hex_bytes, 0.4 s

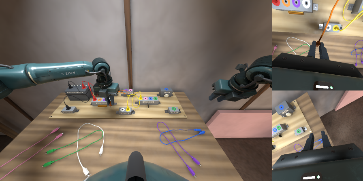R 383 300 321, 11 91 41, 97 0 -26, 26. L -141 360 354, 1 100 2, 99 -1 -16, 13. Base. Head 0 38. Camera 513, 0 62 79, 100 0 0

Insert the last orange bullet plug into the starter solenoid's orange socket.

800800800800800800C409E84F87E97F2B71864FFF800800800800800
